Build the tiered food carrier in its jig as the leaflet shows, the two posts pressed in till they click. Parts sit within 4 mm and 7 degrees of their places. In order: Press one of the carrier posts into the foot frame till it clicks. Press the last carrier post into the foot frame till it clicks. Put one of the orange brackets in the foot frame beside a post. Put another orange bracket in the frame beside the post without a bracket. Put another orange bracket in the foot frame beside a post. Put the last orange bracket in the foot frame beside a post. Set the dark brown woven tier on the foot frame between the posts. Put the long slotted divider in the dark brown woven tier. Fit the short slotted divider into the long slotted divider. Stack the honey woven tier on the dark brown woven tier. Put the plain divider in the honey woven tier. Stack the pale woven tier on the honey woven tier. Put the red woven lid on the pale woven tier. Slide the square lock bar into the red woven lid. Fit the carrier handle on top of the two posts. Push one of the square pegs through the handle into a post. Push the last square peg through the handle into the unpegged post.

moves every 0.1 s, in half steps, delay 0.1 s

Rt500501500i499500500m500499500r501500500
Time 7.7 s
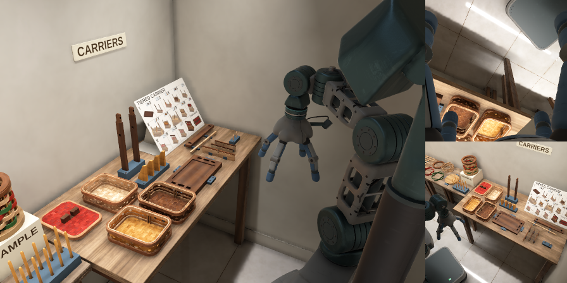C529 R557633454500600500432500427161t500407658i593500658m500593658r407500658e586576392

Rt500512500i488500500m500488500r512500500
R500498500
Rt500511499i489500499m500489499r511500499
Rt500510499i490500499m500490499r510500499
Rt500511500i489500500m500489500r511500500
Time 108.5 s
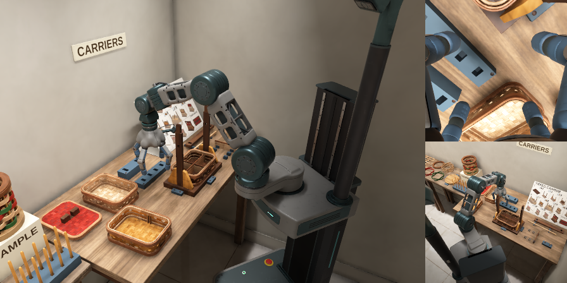C529 R441681523501600500466501406112t500435657i565500657m500565657r435500657e497586491

R488510388500450500500
R495512387500458500500
R498512388500462500500
R503510388500466500500
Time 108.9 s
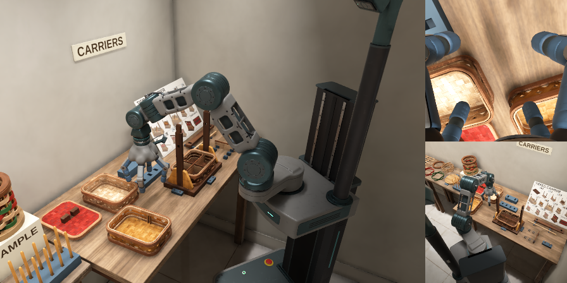C529 R438683499501600501501501400112t500435657i565500657m500565657r435500657e498585480

R505510389500470500500
R505512389497472501500
R505512389497474501500
R504512395500478500500
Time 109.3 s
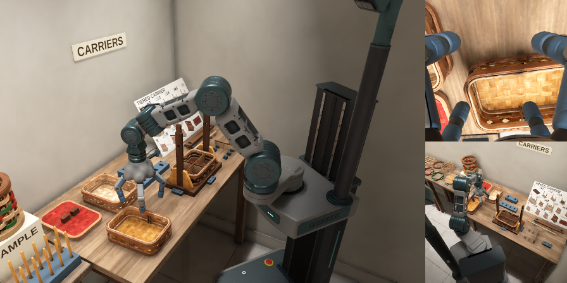C529 R438685476500600500523500403112t500435657i565500657m500565657r435500657e501585469

R505510404500484500500e507510453
R502508429500488500500e507510464
R502504455500492500500
R501502478
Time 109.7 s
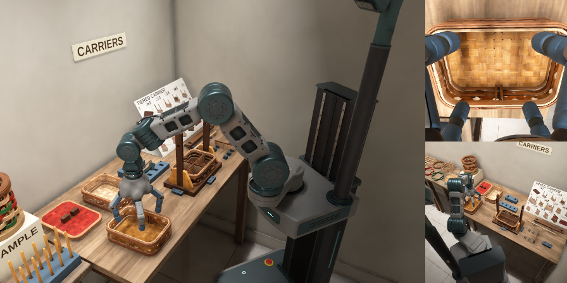C529 R439687457500600501535501406112t500435657i565500657m500565657r435500657e502586459

hold
hold
hold
hold
hold
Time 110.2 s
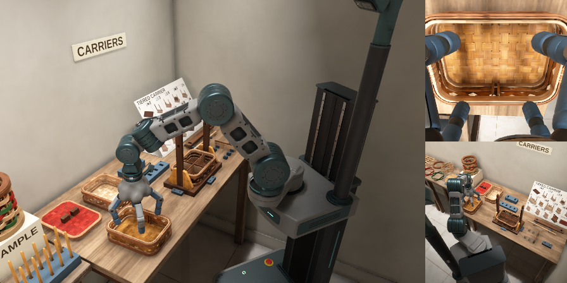C529 R439688456500600501535501406112t500435657i565500657m500565657r435500657e502587458

R499504502
R499510502497500501500
R499518502
R501524503
R502532501
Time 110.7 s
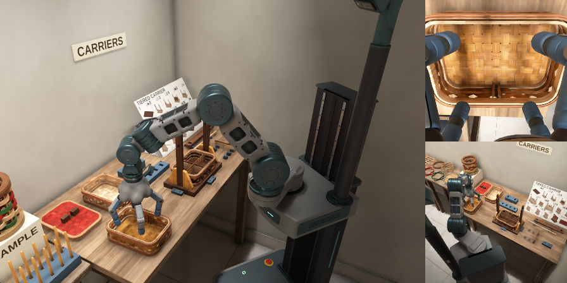C529 R439689456500600500535500406112t500435657i565500657m500565657r435500657e501587458

R500534500
R500528500
R500522500
hold
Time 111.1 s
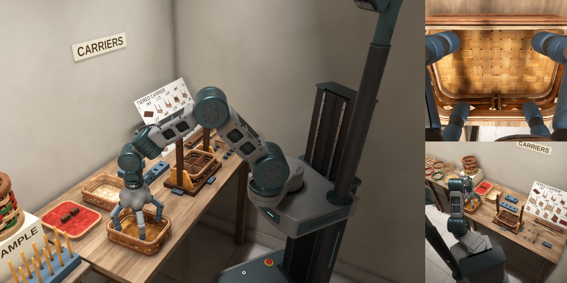C529 R439696456500600500535500406112t500435657i565500657m500565657r435500657e498590458

hold
hold
R500500500500498500500t500495500i506500500m500505500r495500500
Rt500490500i510500500m500510500r490500500
Rt500491500r491500500
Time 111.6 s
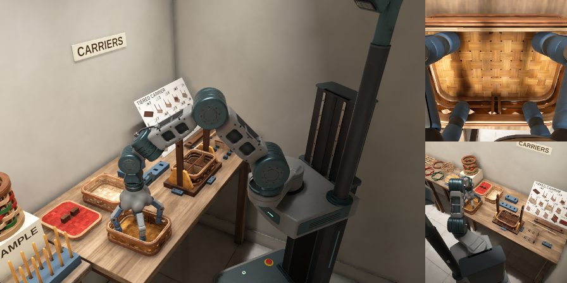C529 R439697456500600500536500407113t500434657i566500657m500566657r434500657e498590458

hold
Rt500495500i506500500m500506500r493500500
Rt500494500i507500500m500507500r492500500
Rt500493499i508500499m500508499r491500499
R502500501i509500499m500509499r490500498
R502492501t500492499i510500499m500510499r489500498
R504482502500502500500t500491498i511500498m500511498r488500497
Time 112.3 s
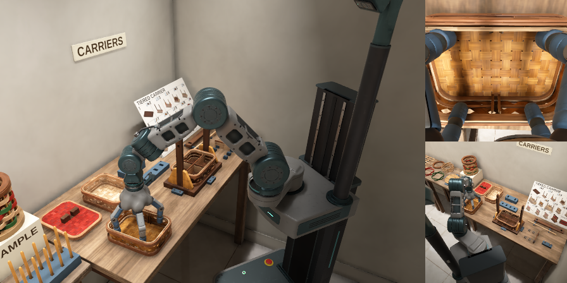C529 R439697456500600500536500407122t500429658i570500658m500570658r430500659e498590458

R519470511500506500500t500490498i512500498r487500497
R541466522500512500500i513500498m500512498r486500498
R565462535500518500500t500489497m500513497r485500497
R581462544501524498500t500488497i514500497m500514497r484500497
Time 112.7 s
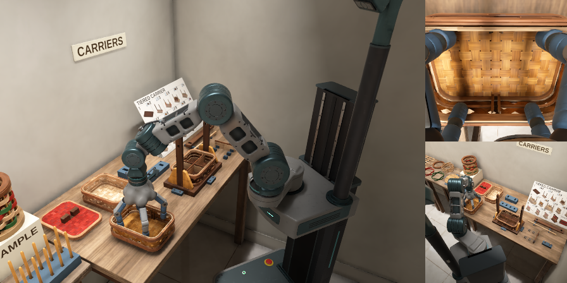C529 R443692458500600500532500405122t500429658i570500658m500570658r430500658e503586459

R590462550501528498500t500487498i515500497m500515497r483500497
R592464553501534498500t500487497i516500496m500516496r481500496
R594466554501538498500t500486497i517500496m500517496r480500496
R593466556501542498500t500485497i518500496m500518496
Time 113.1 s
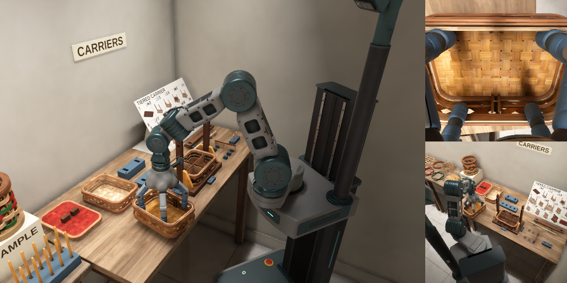C529 R462684468499600500512500401123t500429658i571500658m500570658r430500658e520577461

R592468560501546498500t500484497i519500496m500519496r478500495
R590470563501550498500m500520495r477500495
R586474568501554498500t500483497i520500495m500521495r476500494
R581476574501556498500t500482497i521500495m500522495r475500494
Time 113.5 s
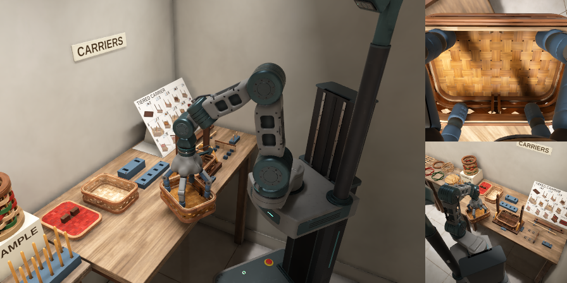C529 R481678480499600500479500402123t500429658i571500658m500570658r430500658e538572461

R573480584501558498500t500481496i522500494m500523494r474500493
R564484593499558497500i523500494m500524494r473500493
R549488602499558497500t500480495i524500494m500525494r472500493
R535492609501558498500t500479495m500526493r471500492
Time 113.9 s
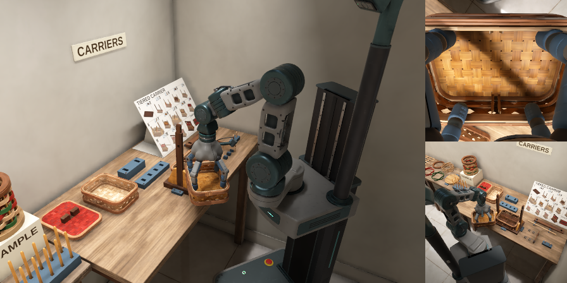C529 R497674497499600500441499419123t500429658i571500658m500570658r430500658e546571458

R525498613501556498500i525500494r470500492
R517502612501550498500t500478494i526500493m500527492r469500491
R509502604501544498500t500477494i527500493m500528492r468500491
R505502589503538499500i528500492m500529492r467500490
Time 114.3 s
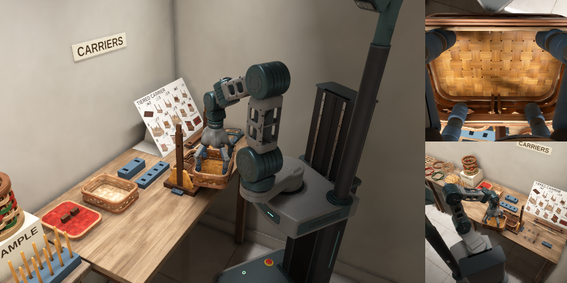C529 R503673520500600499414499449123t500429658i571500658m500570658r430500658e536571467

R502502566502528501500t500476494i529500492m500530492r466500490
R499502543502516501500t500475493m500531491r465500489
R499500522502508501500t500474493i530500491m500532491r464500489
R499500506i531500491m500533490r463500488
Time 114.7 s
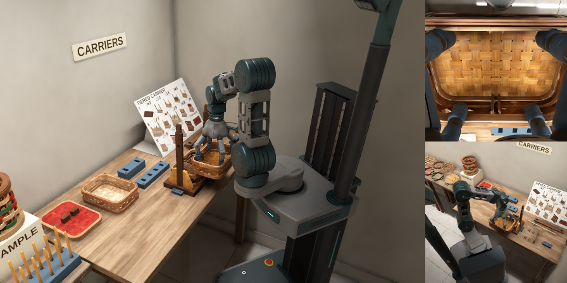C529 R504674535500600499405500469123t500429658i571500658m500570658r430500658e530572478

Rt500473493i532500491m500534490r462500488
Rt500472492i533500490m500535490r461500487
Rm500535489r460500487
R498498499t500471492i534500489m500536489r459500486
R487498505t500470491i535500489m500537488r458500485
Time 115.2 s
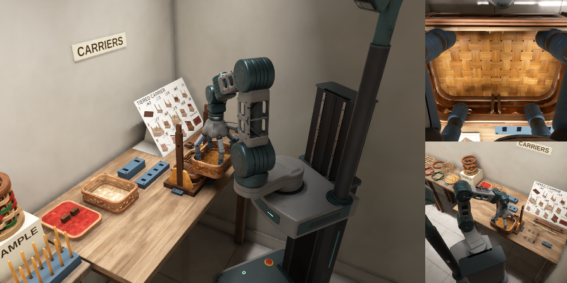C529 R504674536500600500405500470123t500429658i571500658m500570658r430500658e529572479

R471498511i536500489m500538488
R454500521t500469491i537500488m500539487r457500484
R442502527500498500500m500540487r456500484e475514537
R438504532t500468490i538500487m500541486r455500483
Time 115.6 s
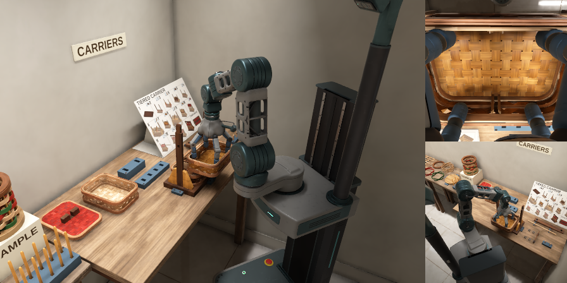C529 R499674538500600500405500470123t500429658i571500658m500570658r430500658e527572482

R441506531500500500500t500467490i539500487r454500483
R446508529t500466489i540500486m500542485r453500482
R456510522m500543485r452500481
R473508512t500465488i541500485m500544484
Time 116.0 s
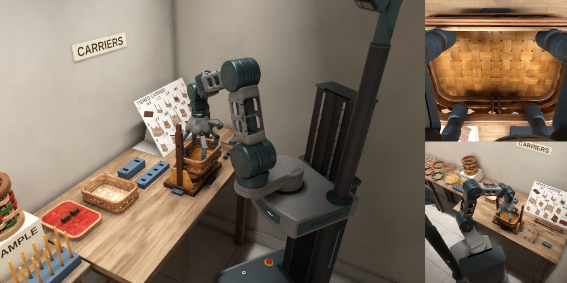C529 R486675545501600500405501469123t500429658i571500658m500570658r430500658e520576491

R483508508t500464488i542500485r451500480
R491510505i543500484m500545483
R497512501
R501512498i544500483m500546483
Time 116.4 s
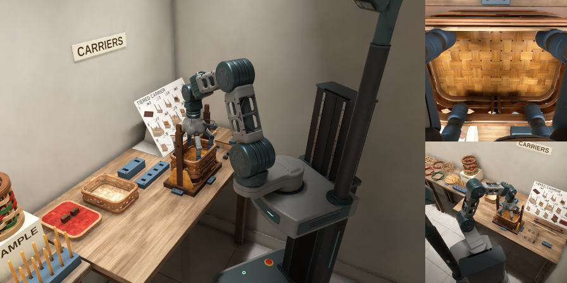C529 R482677547500600500405500469123t500429658i571500658m500570658r430500658e517577495

R503510499t500463488i545500483m500546482
Ri546500482m500547482
Rm500547481
Ri547500481m500548481
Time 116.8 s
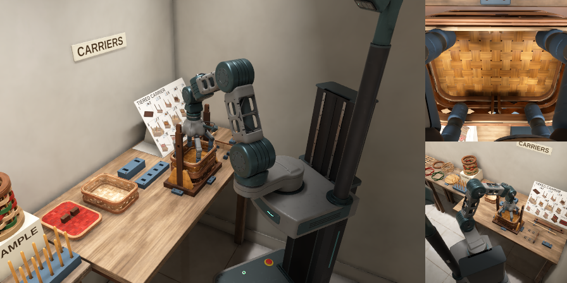C529 R482679547500600500405500469123t500429658i571500658m500570658r430500658e517578495

Ri548500480m500548480
Rt500486496i520500494m500520494r479500494
Rt500505499i497500499m500497499r503500499
R500500500t500509499i492500499m500491499r508500499
Rt500512500i488500500m500488500r511500500
R499496502t500513500i487500500m500487500r512500500
R500484500t500513500i487500500m500487500r512500500
R503472499t500512500i488500500m500488500r512500500
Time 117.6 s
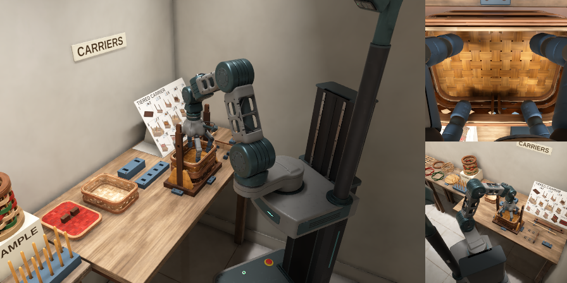C529 R482679547500600500405500469101t500440657i561500657m500560657r440500657e517578495

R511460494t500512500i488500500m500488500r512500500
R524454491t500512500i488500500m500488500r512500500
R543460486500502500500t500512500i488500500m500488500r512500500
R559472484t500512500i488500500m500489500r512500500
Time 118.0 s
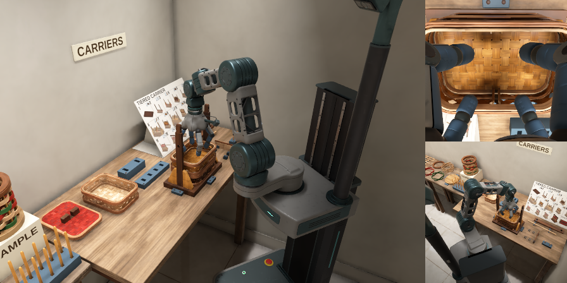C529 R484671546500600500405500469072t500455657i547500657m500546657r453500657e520575491

R572484485498502499500t500512500i488500500m500489500r512500500
R578492492498502499500t500512500i488500500m500489500r512500500
R579500504t500505500i488500500m500489500r512500500
R577504518501502498500t500505500i495500500m500496500r505500500
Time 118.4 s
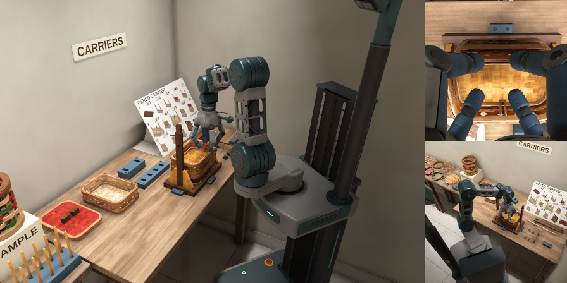C529 R498667543499600500404499471044t500470657i533500657m500533657r467500658e527573483

R569510537i495500500m500496500r505500500
R562514553t500506498i492500497m500492497r509500497
R551516568t500517492i473500487m500474487r527500487
R543518577t500503499i495500498m500495498r506500498
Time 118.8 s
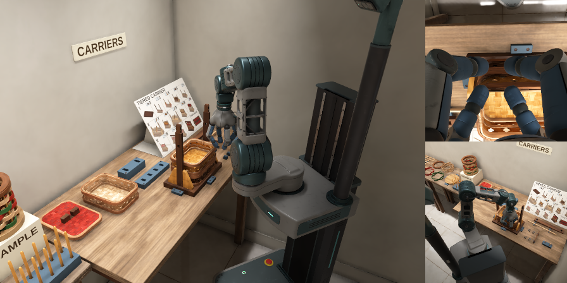C529 R513669550500600500404500472032t500476657i525500657m500526657r475500657e528572486

R533520584t500508497i487500494m500488495r512500494
R526522590500498500500t500490505i513500507m500512507r486500507
R517524592r488500505
R509526594501498498500
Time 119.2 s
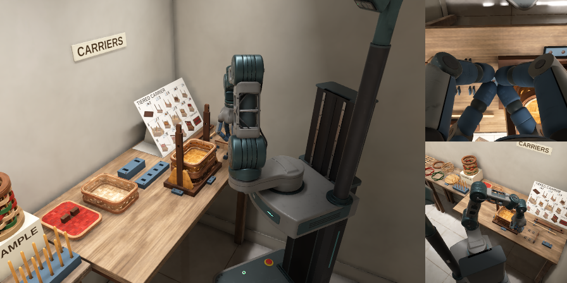C529 R521673567500600499404500471011t500484654i512500652m500514652r488500652e526576503

R500528590t500497501i506500502m500505502
R495532587502498501500
R490534583e494540574
R488536578
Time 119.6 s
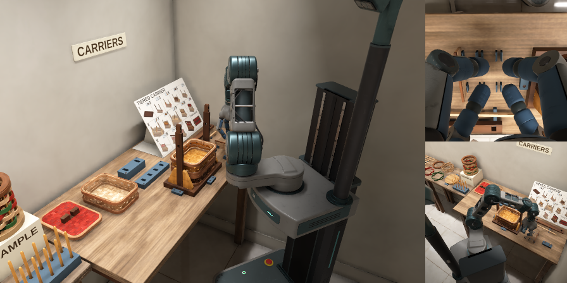C529 R522679587501600499405500470030t500475658i524500658m500524658r476500657e525582523

R485538570
R484540561503498499500
R487542549
R489542536
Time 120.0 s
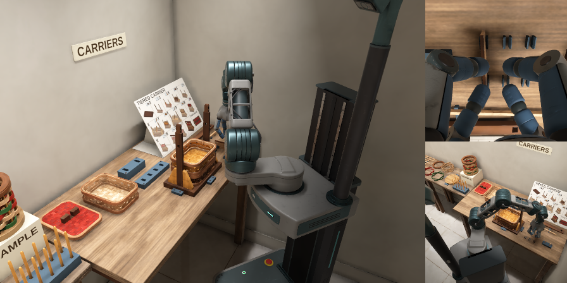C529 R520687602501600499405500469030t500475658i524500658m500524658r476500657e523591537

R494544519
R498544506
R499536497
R500528500
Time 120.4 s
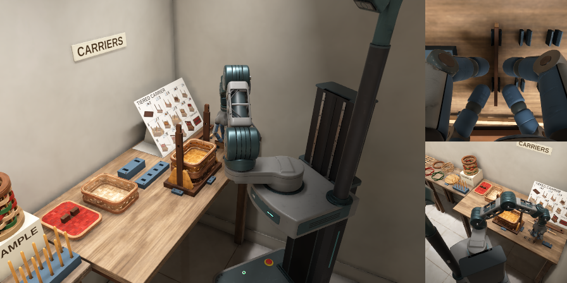C529 R519697607501600500405501469030t500475658i524500658m500524658r476500657e522596544

R500518500
R500510500
hold
hold
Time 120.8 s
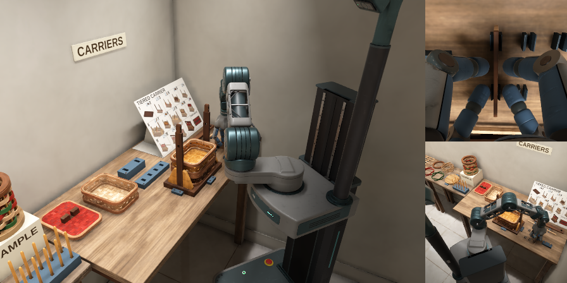C529 R518701607501600500405501469030t500475658i524500658m500524658r476500657e522598546

R500500500
hold
Rt500505500i495500500m500495500r504500500
hold
R500500500499502502500t500505500i495500500m500495500r504500500
Rt500505500i495500500m500495500r504500500
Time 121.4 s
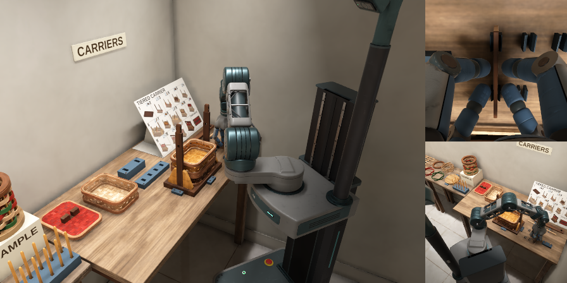C529 R518701607501600500405501469024t500479658i521500658m500522658r478500657e522598546

Rt500505500i495500500m500495500r504500500
Rt500505500i495500500m500495500r504500500
Rt500505500i495500500m500495500r504500501
Rt500501500i497500500m500494500r504500501
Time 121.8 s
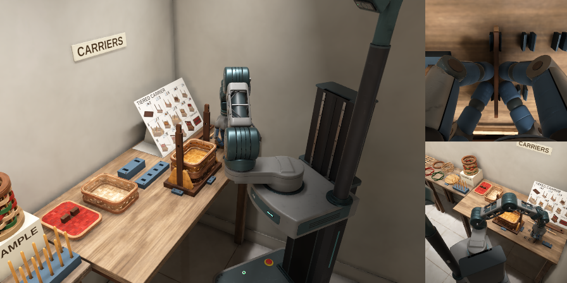C529 R518701607500600500405500470013t500484658i516500658m500516658r482500657e522598546

Ri500500499m500499499r505500500
Rt500505498i494500497m500495497r504500498
Rt500510495i486500493m500487493r511500493
Rt500515492i479500488m500480488r518500488
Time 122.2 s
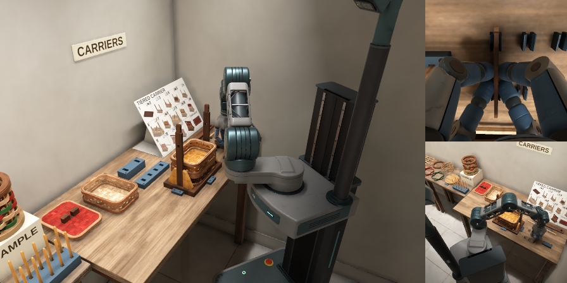C529 R518701607500600500405500470011t500485658i515500658m500515658r485500658e522598546

R500498500t500515492i478500487m500478487r520500488
R500490500r519500489
R500480500i479500488
R500468500
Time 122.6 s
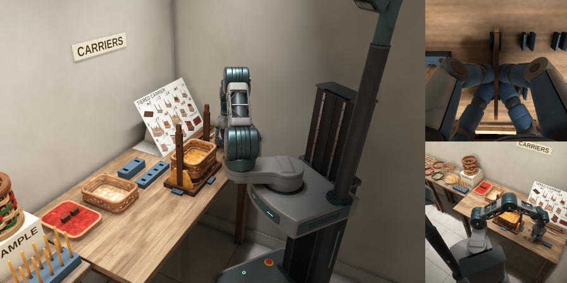C529 R518700607500600500405500470006t500487657i513500657m500513657r487500656e522598546

R502460496
R502452481
R504446460
R507440440
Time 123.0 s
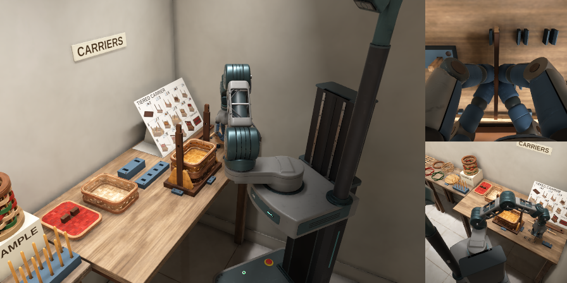C529 R519692606500600500405500470006t500487657i513500657m500513657r487500656e523593542

R509438425500502500500
R506440415
R505442408498502499500
R499446402
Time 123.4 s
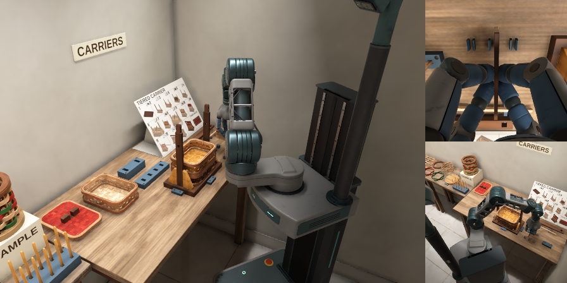C529 R520680591500600501405500470006t500487657i513500657m500513657r487500656e524583525

R494450399498502499500
R486452398498502499500
R474456399498502499500
R459462404498502499500
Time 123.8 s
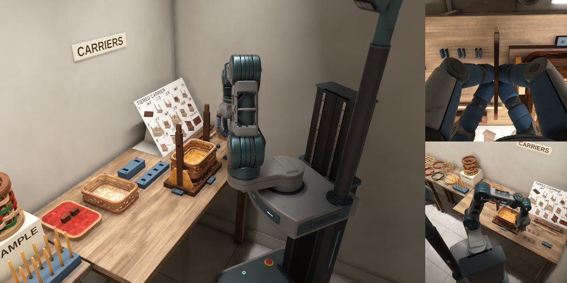C529 R518669570500600501404500472006t500487657i513500657m500513657r487500656e526576503

R446466409
R426470424
R409476443
R396488468497498501500
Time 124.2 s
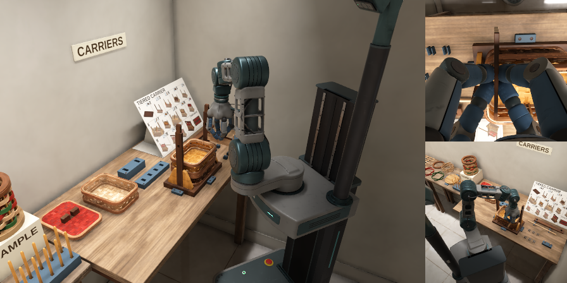C529 R507661551500600501404500472006t500487657i513500657m500513657r487500656e527572486

R394498487497496501500
R411506498
R435512500499496502500
R466520503
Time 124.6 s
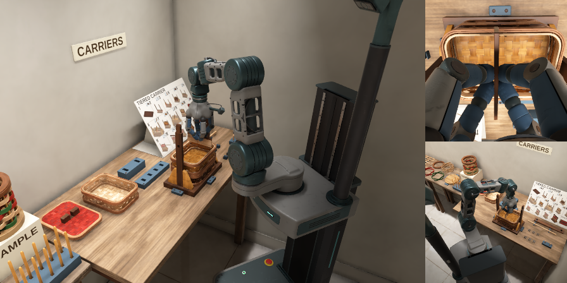C529 R486660547501600500404501471006t500487657i513500657m500513657r487500656e522574488

R490526502
R499524502
R500514500
R500506500m501480488
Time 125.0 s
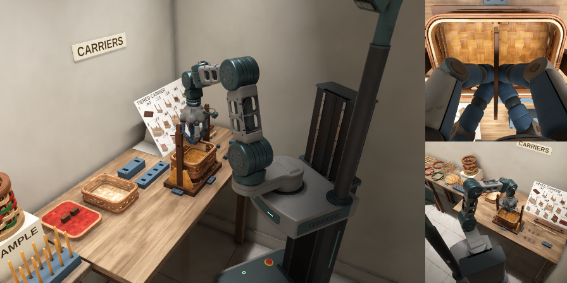C529 R482665547500600499405500470006t500487657i513500657m500513657r487500656e520575491

Rm501480488
Rm501480488
R500500500m501480488
Rm501480488
R503504499498500499500m501480488
R503508499497500497500m501480488
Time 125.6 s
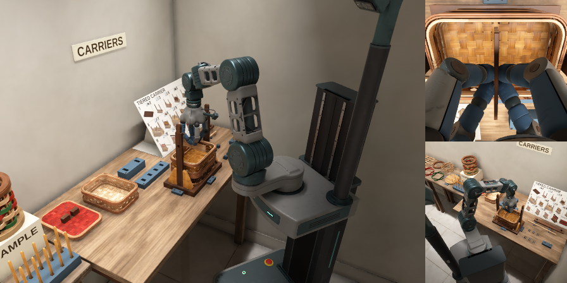C529 R482665547500600500405500470006t500487657i513500657m500513657r487500656e520575491

R503510499m501480488
R500512500i479499488m502480488
R501514498i479499488m502480488
R500514500i479499488m502480488
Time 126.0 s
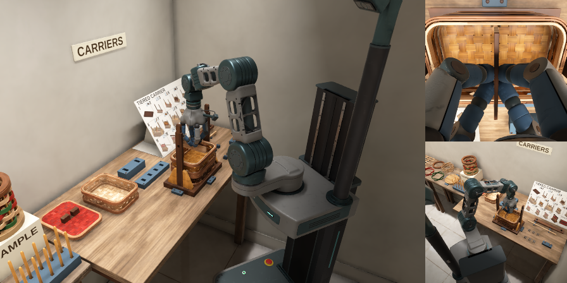C529 R482667547501600498405501470006t500487657i513500657m500513657r487500656e519575492

Ri479499488m502480488
Ri479499488m502480488
Ri479499488m502480488
R500500500m502480488r518499489
R500502500m502480488r518499489
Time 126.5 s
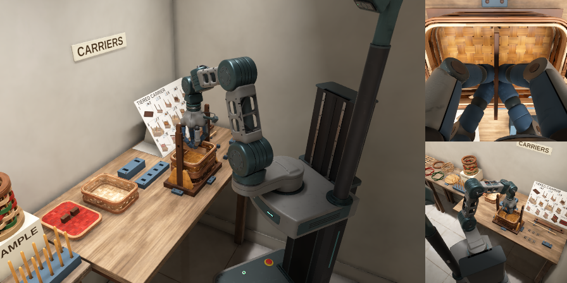C529 R482669547501600498405501470006t500487657i513500657m500513657r487500656e518576493

R500508500m502480488r518499489
R500516500500498500500i479499487m502480488r518499489
R500524500i479499487m502480488r518499489
R500532500i479499487m502480488
